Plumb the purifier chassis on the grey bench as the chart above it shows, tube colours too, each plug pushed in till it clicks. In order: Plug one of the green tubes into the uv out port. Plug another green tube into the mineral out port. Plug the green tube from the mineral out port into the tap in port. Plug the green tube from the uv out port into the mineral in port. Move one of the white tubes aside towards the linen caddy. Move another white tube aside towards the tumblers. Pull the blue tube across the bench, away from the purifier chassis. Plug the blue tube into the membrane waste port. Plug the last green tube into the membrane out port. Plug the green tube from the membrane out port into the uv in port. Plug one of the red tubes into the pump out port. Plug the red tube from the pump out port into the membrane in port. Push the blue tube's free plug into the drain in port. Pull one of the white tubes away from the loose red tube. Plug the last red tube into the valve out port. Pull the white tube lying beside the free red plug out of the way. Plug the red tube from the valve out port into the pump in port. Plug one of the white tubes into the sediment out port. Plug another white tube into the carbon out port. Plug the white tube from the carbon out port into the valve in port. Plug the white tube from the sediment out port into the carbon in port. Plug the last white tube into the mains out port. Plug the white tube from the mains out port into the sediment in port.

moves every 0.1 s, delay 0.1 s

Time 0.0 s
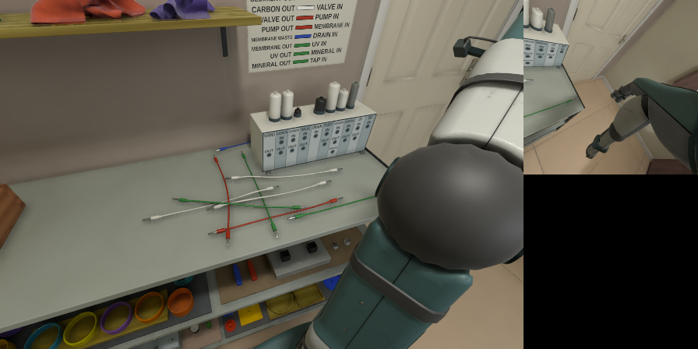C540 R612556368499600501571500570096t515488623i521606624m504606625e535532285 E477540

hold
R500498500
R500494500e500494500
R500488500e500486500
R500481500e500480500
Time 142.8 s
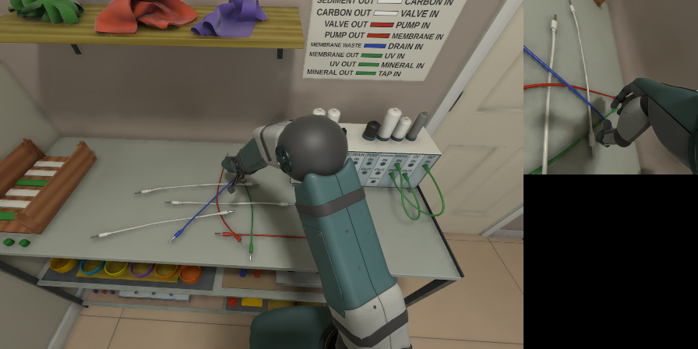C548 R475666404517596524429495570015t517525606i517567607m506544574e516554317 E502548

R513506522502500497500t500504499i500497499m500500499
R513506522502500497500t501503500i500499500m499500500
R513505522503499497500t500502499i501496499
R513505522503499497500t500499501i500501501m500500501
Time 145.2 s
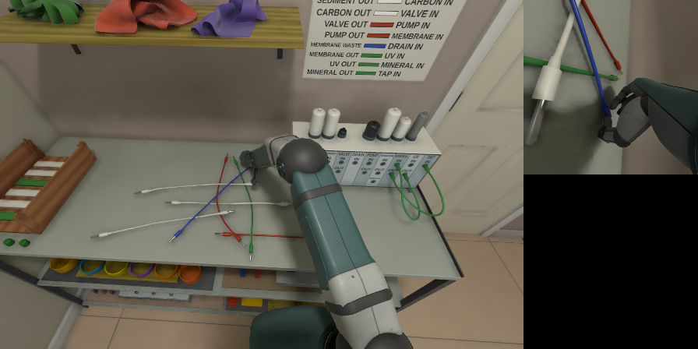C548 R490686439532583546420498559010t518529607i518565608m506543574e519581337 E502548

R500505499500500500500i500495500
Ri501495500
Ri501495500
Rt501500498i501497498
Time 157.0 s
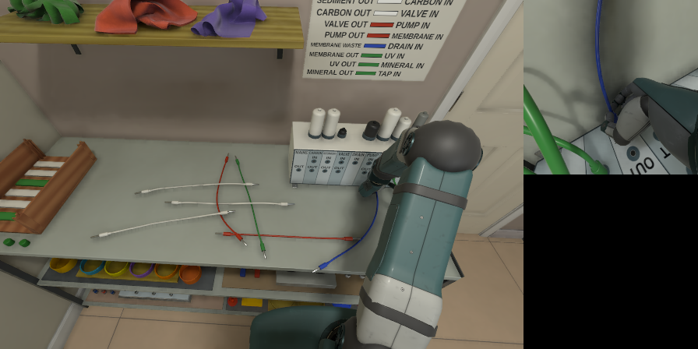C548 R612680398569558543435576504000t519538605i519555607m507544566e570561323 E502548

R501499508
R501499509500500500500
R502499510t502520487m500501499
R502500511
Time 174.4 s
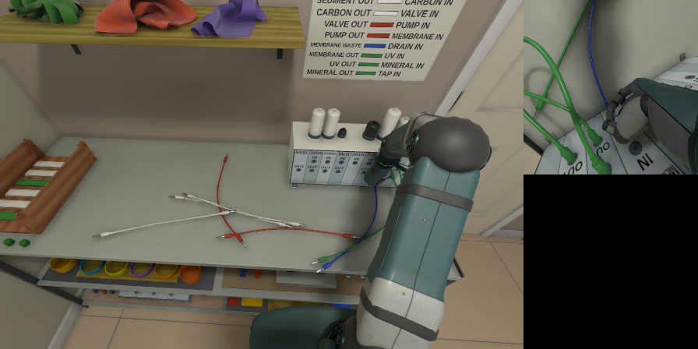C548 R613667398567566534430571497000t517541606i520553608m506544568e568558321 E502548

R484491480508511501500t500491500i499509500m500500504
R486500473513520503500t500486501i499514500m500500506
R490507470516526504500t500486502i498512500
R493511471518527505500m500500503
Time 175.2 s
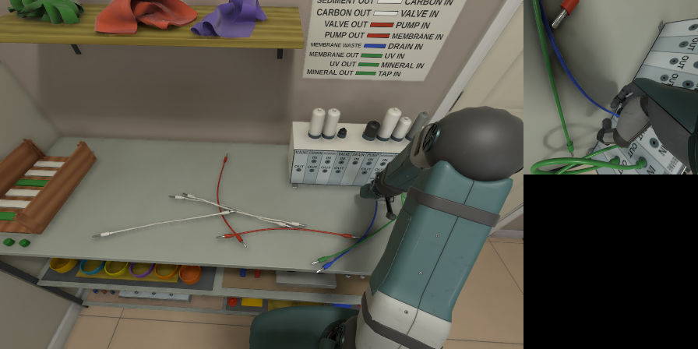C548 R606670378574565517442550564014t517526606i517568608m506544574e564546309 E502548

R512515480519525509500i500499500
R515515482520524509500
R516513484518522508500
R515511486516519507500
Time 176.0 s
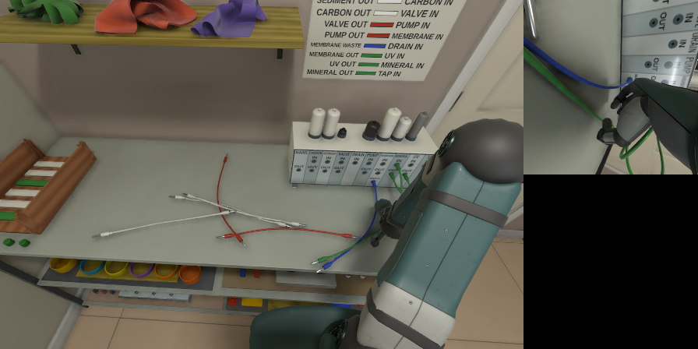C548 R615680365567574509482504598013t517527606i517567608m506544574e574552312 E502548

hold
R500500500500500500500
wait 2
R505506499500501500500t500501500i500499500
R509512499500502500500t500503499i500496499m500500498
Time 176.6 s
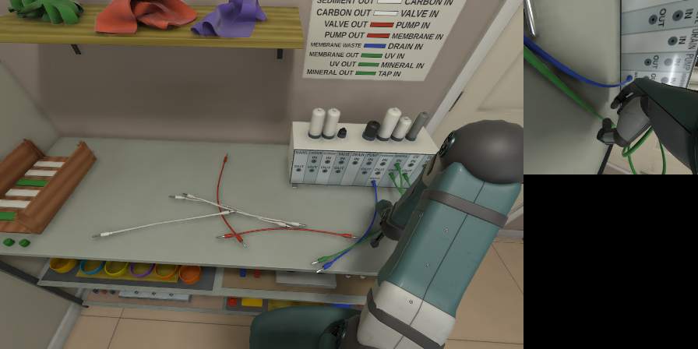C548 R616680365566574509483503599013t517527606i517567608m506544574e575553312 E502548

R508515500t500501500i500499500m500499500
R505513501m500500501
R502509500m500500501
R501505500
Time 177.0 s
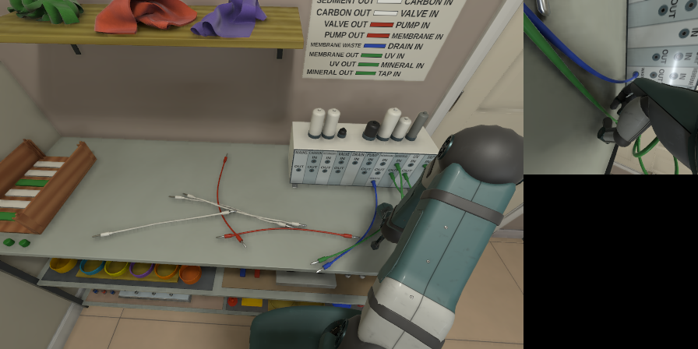C548 R618686365567574507485503599011t517528606i517565607m506543574e578558315 E502548

hold
R500502500
Rt500505500i500496501
hold
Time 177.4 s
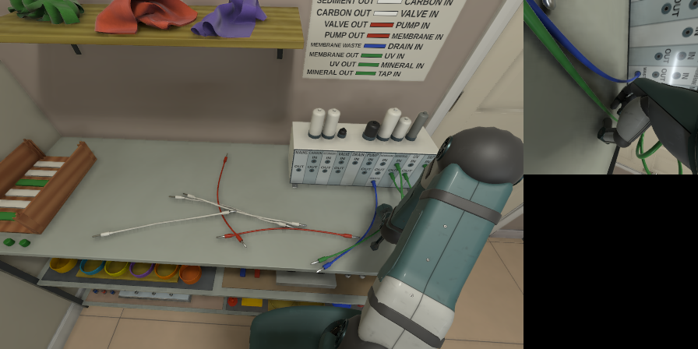C548 R619687366567574508485503599011t517528606i518565607m506543574e579559316 E502548

Ri500496501
Ri500495500
Rt500501500
Rt500501500i500495500
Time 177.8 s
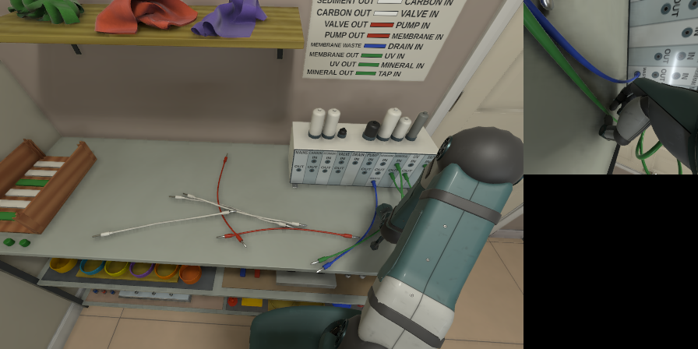C548 R619686366567574508485503599004t517533607i518562608m506543574e579558316 E502548

Rt500502500i500495501
Rt500503500
Ri500495501
Rt500503500i500495500
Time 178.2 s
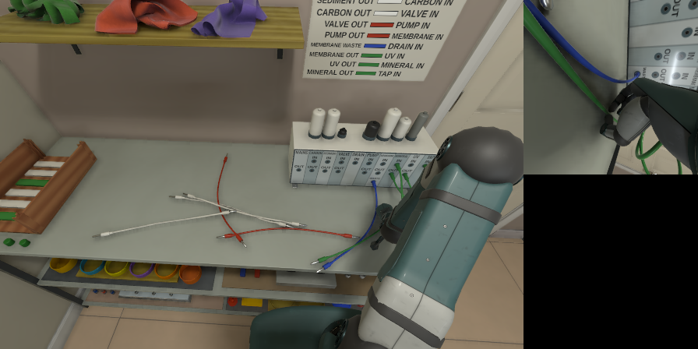C548 R619686366567574508485503599000t517535607i518557608m506543574e579558316 E502548

Ri500495500
Rt500503500i500495500
hold
Rt500504499i501495499
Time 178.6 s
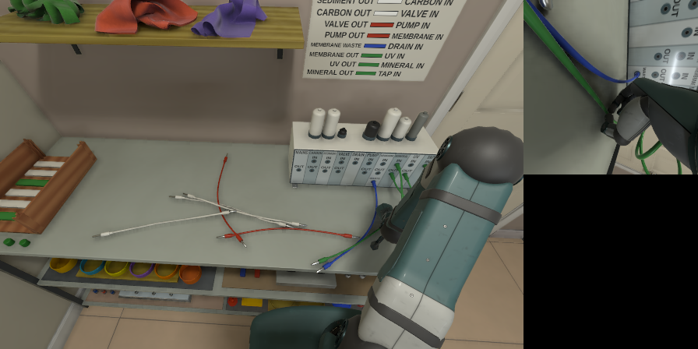C548 R619686366567574508485503599000t517537607i519554608m506543574e579558316 E502548

Rt500505499
Rt500501499i500498499
Rt501509494i502491494m500500499
Rt503517488i504483488m500500497
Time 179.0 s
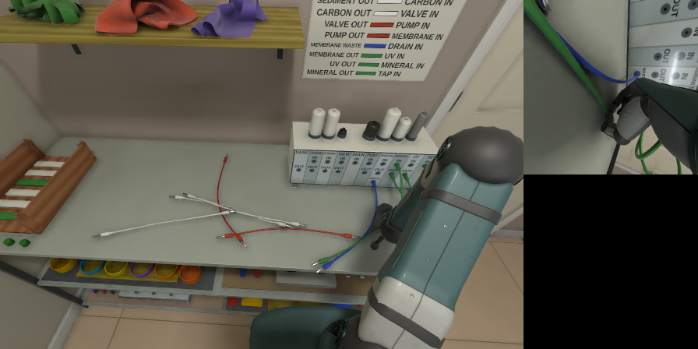C548 R619686366567574508485503599000t517538607i519554608m506543574e579558316 E502548

Rt504523483i505478483
Rt503522484m500500497
Ri505479484m500500497
Rm500500497
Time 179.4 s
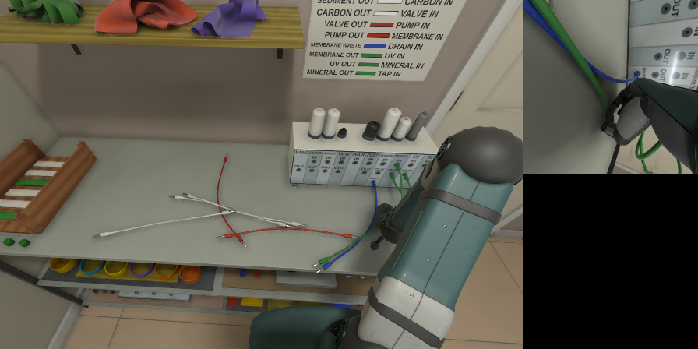C548 R619686366567574508485503599000t518539606i519553608m506543571e579558316 E502548

Rm500500497
Rm500500497
Rm500500497
Rm500500497
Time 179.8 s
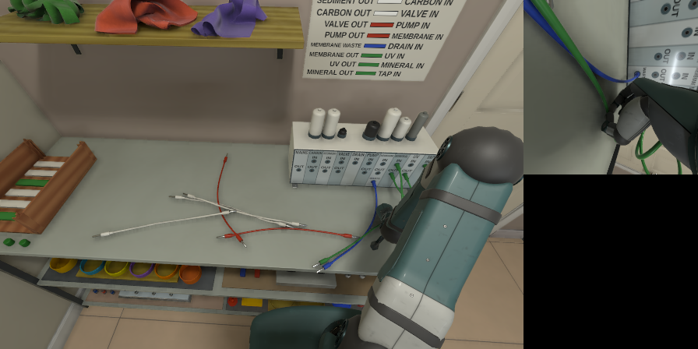C548 R619686366567574508485503599000t518539606i519553608m507544567e579558316 E502548

Rm500500497
Rm500501498
Rm500501498
Rm500501499
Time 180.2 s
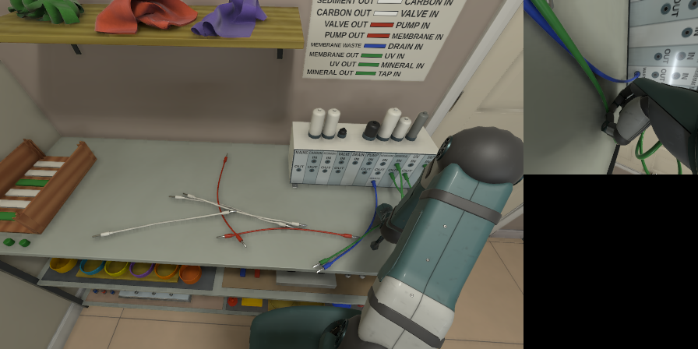C548 R619686366567574508485503599000t518539606i519553608m507544564e579558316 E502548

R500503498
R495501491500502503500
R489500483500505507500
R482499474500508511500
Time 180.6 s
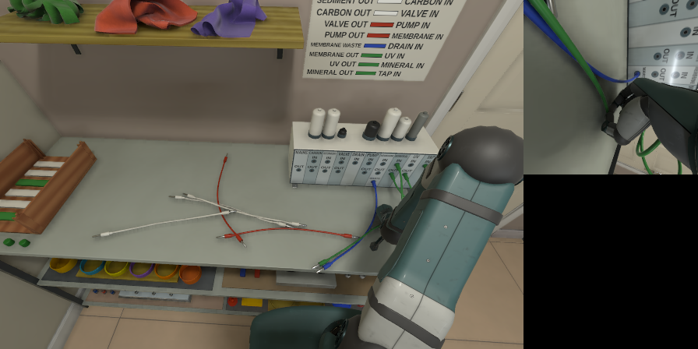C548 R617686363565576506487503599000t518539607i519553608m507545563e578558315 E502548

R477499468500511514500
R475500465500512515500t503523483
R476500467500512514500
R481501473500510511500i505479483
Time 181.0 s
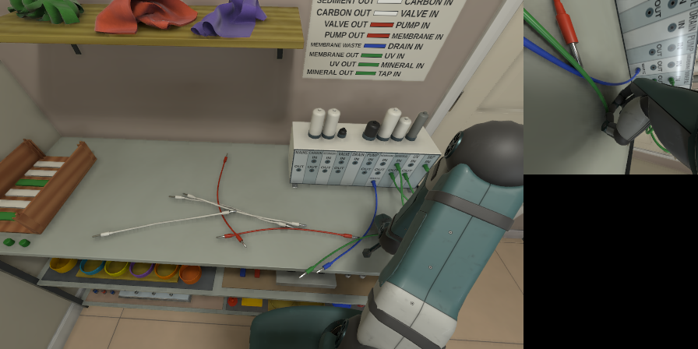C548 R607686350549587498502501600000t518539607i519553608m507545563e576552311 E502548

R486503480500507508500
R493503489499504504500
hold
hold
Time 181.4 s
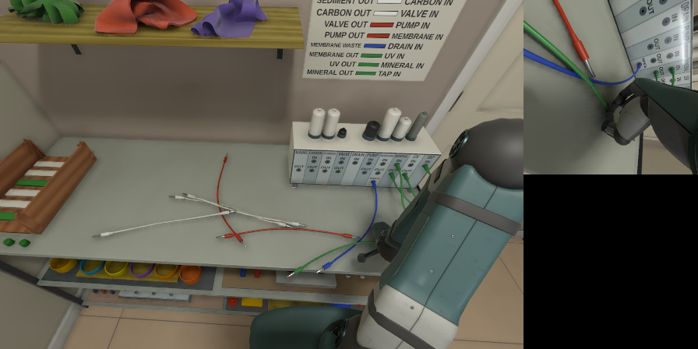C548 R602687343541591494511501599000t518539607i519553608m507545563e574549308 E502548

hold
R499503499500500500500
hold
hold
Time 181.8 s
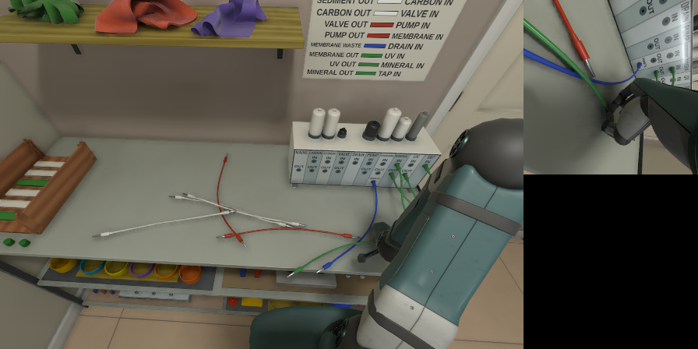C548 R602687343540591494511501599000t518539607i519553608m507545563e574549308 E502548

hold
hold
hold
R500502499501497496500t503521485i505480485
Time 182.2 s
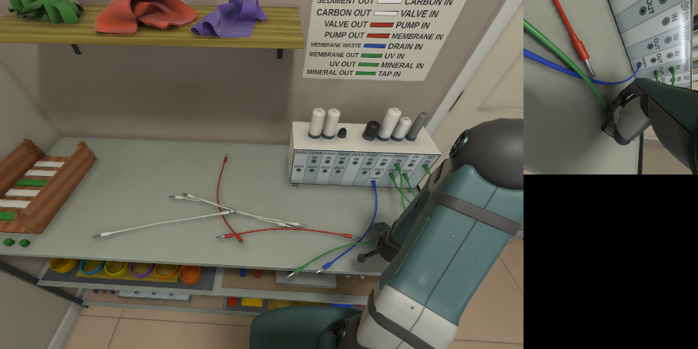C548 R602687343540591494511501599000t518539607i519553608m507545563e574549308 E502548

R499502499502495493500t502512492i503490492m500499504
R499502500502496494500t500497498i500504498m500500507
R501502500t500490501i499512500m500499510
R507501500500501499500t500488502i499513500
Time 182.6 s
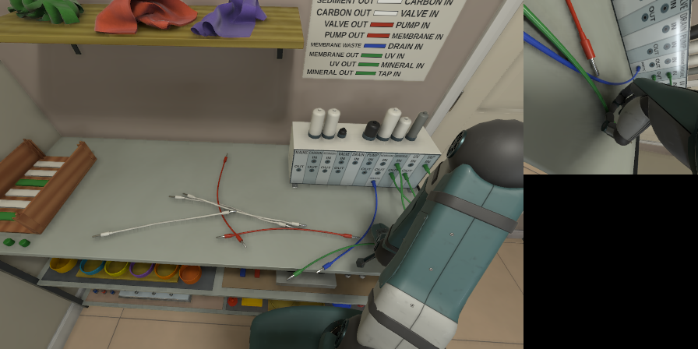C548 R602687343547588499506498600000t518538605i519555607m507544568e575551309 E502548

R514500498500503500500i499510501m500500505
R523500495500505499500t500494501i499503500
R530500493500506498500t500496499
R534501492500505496500
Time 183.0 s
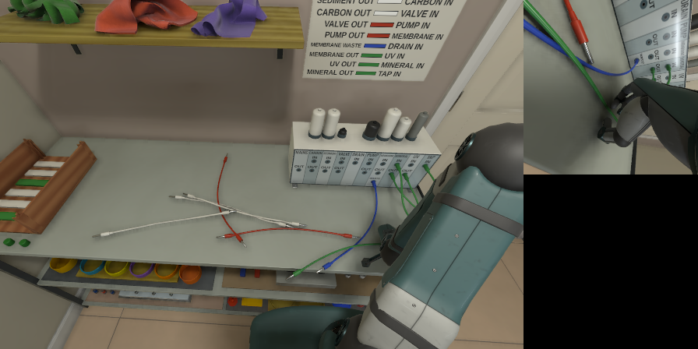C548 R609687342547588496512498599012t517528607i517566608m507544574e578551308 E502548

R535500492499505495500t500499499
R533500494499504496500t500502500
R530500497500504497500
R525500499500503497500
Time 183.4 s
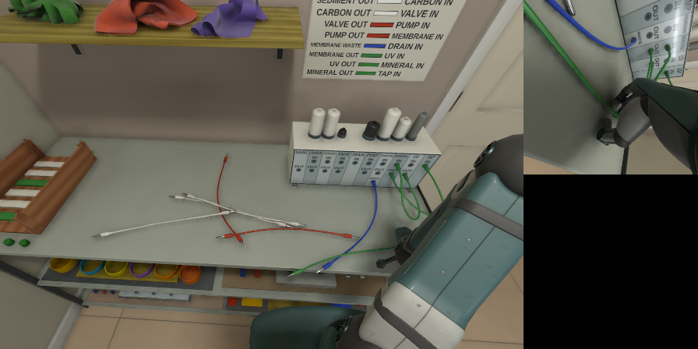C548 R623687339552585492518498598013t518527606i517566608m507544574e584553305 E502548

R519500500
R512500501
R506500500500500499500
hold
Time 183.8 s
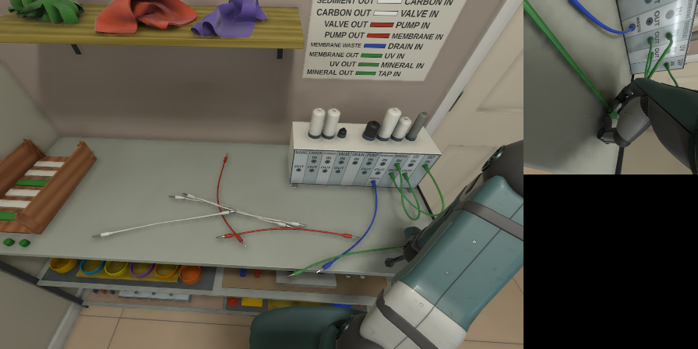C548 R630687339553584491520498598012t518528606i517566608m507544574e587554304 E502548

hold
hold
hold
hold
R503500501499499498500t500501500i500498500
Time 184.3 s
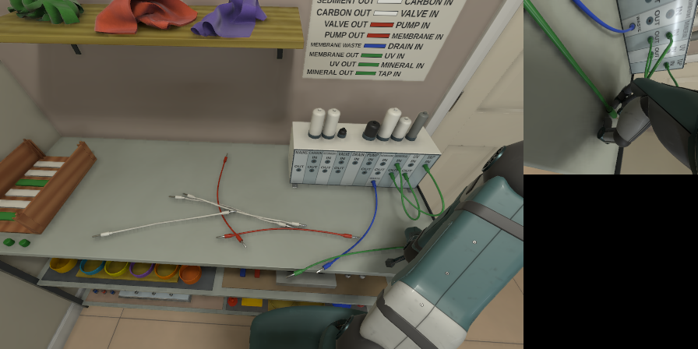C548 R630687339554584491520498598012t518528606i517566608m507544574e587554304 E502548

R505500501499498497500t500505498i501494498m500500498
R504501495499499496500t501512495i502488494m500500497
R502500488t502519492i503483491m500500497
R500500485500501497500t500498501i500501501m500500502
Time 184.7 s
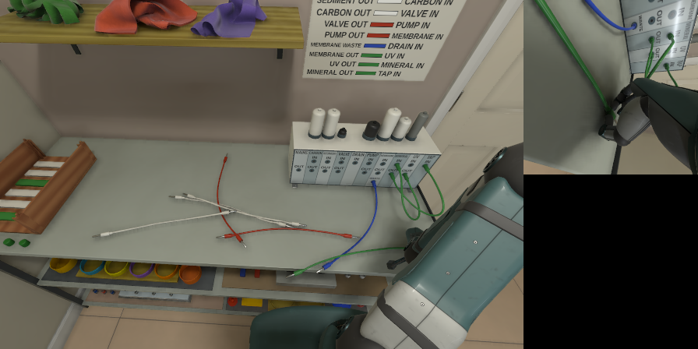C548 R631687338557581491518499598003t518534604i518560605m507544572e588555304 E502548

R500500486500501498500t500501500i500497500m499500500
R500501490t500504498i501495498m500500497
Rt500506497i501493497m500500497
R500501499500500500500t501513494i502488493m500500497
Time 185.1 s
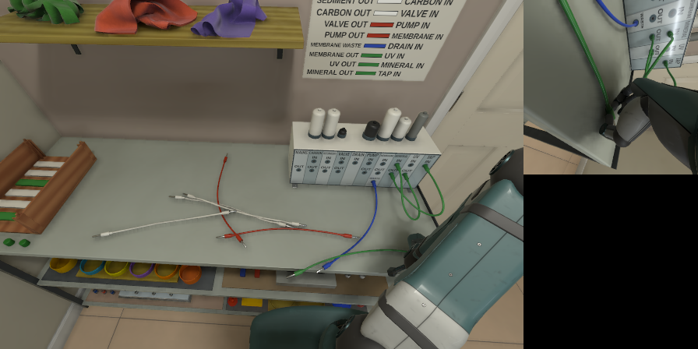C548 R631687333559580490520498598002t518534605i518559606m506544570e589555303 E502548

R500503499t502517491i504484490m500500497
Rt502517490i504483489
Rt503520489i505480488m500500497
Ri504481489m500500497
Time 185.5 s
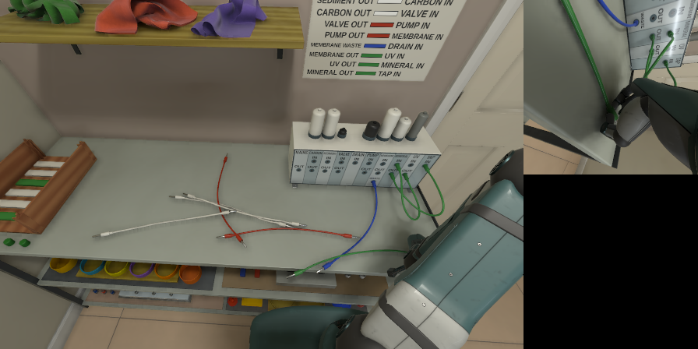C548 R631687333559580490520498598000t518536604i519559606m506544567e590556303 E502548

Rm500500497
hold
Ri504481488m500501498
R500500500
R498491501499498499500
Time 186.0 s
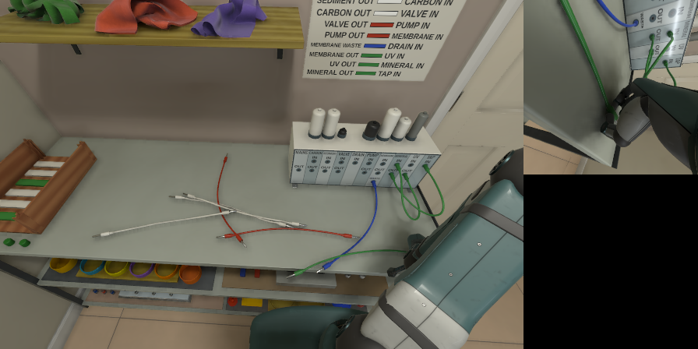C548 R631687333559580490520498598000t518536604i519558606m507544564e590555303 E502548

R494479503497496499500
R482469509494490498500
R470466516490483497500
R465470522486478496500
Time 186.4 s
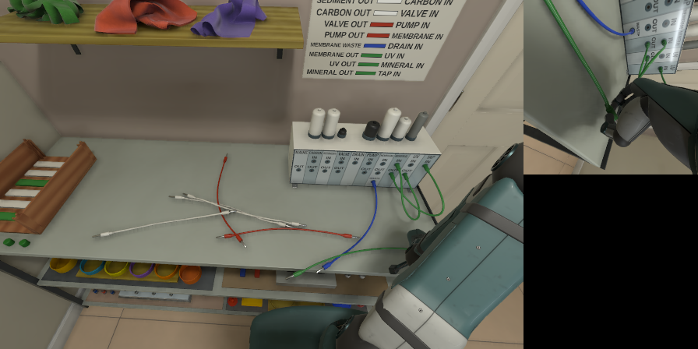C548 R628679335561579491513502599000t518536605i519558607m506545563e582548299 E502548

R467475527485475495500
R473481531484473494500
R478486535483472493500
R483490537482472493500
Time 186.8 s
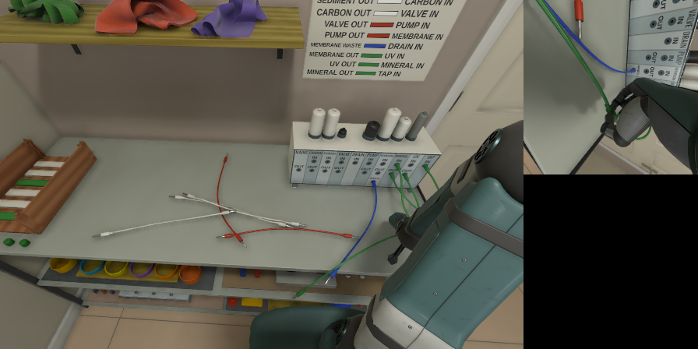C548 R615668345569572497479523595000t518536605i519558607m506545563e568539295 E502548

R486492538483472493500
R489494539483472493500
R490495540483471492500
R492496539484471492500i504481486
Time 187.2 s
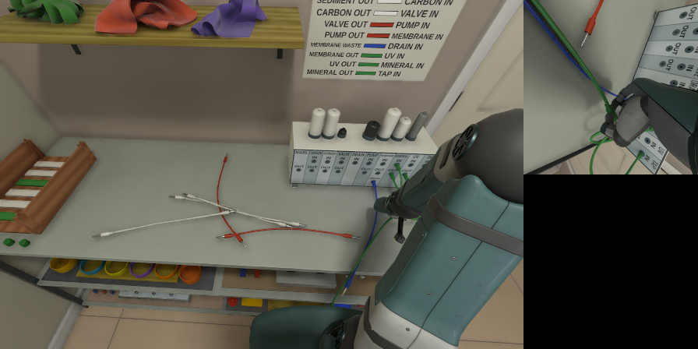C548 R610664361575565510449549570000t518536605i519558607m506545563e563539298 E502548

R495498538484471493500
R499501536484471493500
R504504535484471494500
R508506533486474495500
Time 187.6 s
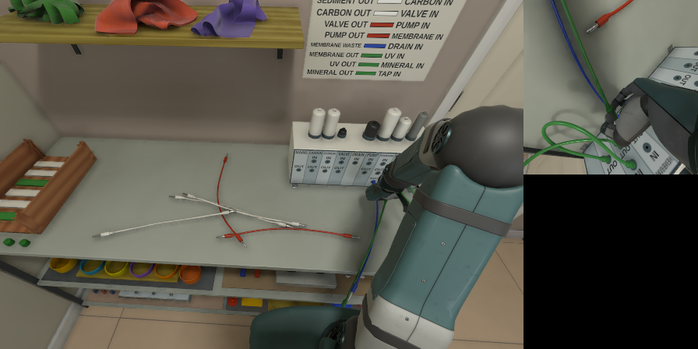C548 R608663377574561527433568530000t518536605i519558607m506545563e564544306 E502548

R509508531489478496500
R507507526493486498500
R504505520497493499500
R502503512
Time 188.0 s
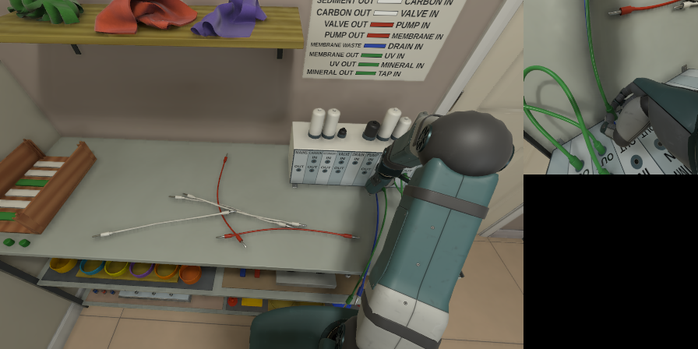C548 R611666390567563539433574497000t518536605i519558607m506545563e567552315 E502548

R501501506
hold
R500500500500499500500
hold
